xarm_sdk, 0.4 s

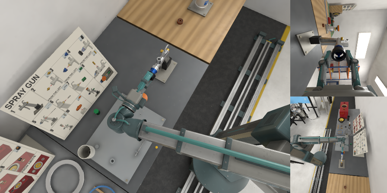R 131 -658 164, -98 -22 0, 0 0 100, 41. Base. Camera 365 -447 856, -23 -22 -95, -70 71 0
arm.set_servo_cartesian([131.3, -658.0, 163.7, 89.8, 0.0, -77.2])
arm.set_gripper_position(363)
base.move(0.0, 0.0, 0.0)

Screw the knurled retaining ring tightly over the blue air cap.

arm.set_servo_cartesian([120.3, -660.2, 163.7, 89.8, 0.0, -77.2])
arm.set_gripper_position(277)
base.move(0.1, 0.0, 0.0)
